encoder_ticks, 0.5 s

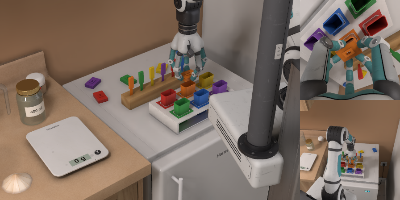R joints -17 30 112 3 42 -7, 508 148 124, -8 1 -100, 93 37 -7, 32, tips 0 -28 147, 31 -6 145, 12 17 143, -14 17 144, -32 -7 145. Torso joints 769. Base. Camera -811 638 1001, 79 -22 -57, -27 -96 -1
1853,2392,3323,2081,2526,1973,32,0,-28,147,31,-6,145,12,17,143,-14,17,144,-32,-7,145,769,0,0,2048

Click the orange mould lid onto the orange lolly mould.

1866,2465,3256,2112,2601,1944,17,0,2,130,-4,-4,125,15,-5,133,-14,-3,135,3,-4,126,769,0,0,2048
